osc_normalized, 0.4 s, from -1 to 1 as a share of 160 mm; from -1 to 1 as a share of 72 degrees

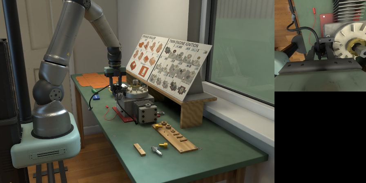R 388 290 158, 0 0 -100, 100 2 0, 35. Base. Camera 42 -991 539, 33 90 -29, 94 -35 0

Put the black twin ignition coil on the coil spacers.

[0.001, 0.002, -0.060, 0.000, 0.000, 0.000, 0.58, 0.000, 0.000, 0.000]
